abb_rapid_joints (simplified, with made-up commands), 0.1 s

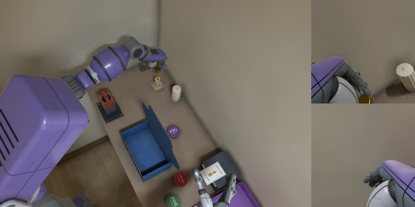R joints 8 23 29 139 -134 52 -79, 452 -287 385, 73 68 9, 67 -68 -30, 96, tips 15 -12 123, 21 106 124, 4 106 125, -13 107 122. L joints 76 16 -26 44 36 -59 -11, 701 211 151, 2 1 -100, -96 26 -1, 18, tips 15 -27 124, 24 -60 125, 6 -62 125, -10 -40 63. Torso joints 489. Base. Camera 196 -296 1177, 33 33 -89, 73 -68 1
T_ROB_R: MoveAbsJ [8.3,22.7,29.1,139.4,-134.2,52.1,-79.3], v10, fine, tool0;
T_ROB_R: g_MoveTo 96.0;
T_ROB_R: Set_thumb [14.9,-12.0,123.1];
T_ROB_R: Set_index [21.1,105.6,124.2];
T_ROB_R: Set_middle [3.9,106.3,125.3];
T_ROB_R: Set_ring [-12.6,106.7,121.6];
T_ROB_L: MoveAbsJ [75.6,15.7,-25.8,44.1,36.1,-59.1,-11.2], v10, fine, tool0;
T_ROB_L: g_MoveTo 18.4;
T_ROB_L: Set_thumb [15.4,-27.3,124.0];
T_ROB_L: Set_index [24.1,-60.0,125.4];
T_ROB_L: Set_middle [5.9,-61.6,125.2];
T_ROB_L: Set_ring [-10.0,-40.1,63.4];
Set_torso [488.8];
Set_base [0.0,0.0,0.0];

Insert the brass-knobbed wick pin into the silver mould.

T_ROB_L: MoveAbsJ [76.0,16.1,-25.7,45.8,36.0,-60.8,-10.5], v80, fine, tool0;
T_ROB_L: g_MoveTo 3.4;
T_ROB_L: Set_thumb [18.4,-55.3,114.0];
T_ROB_L: Set_index [21.1,-45.9,119.4];
T_ROB_L: Set_middle [5.9,-46.6,118.2];
T_ROB_L: Set_ring [-10.0,-40.1,60.4];
Set_base [0.0,-0.2,0.0];
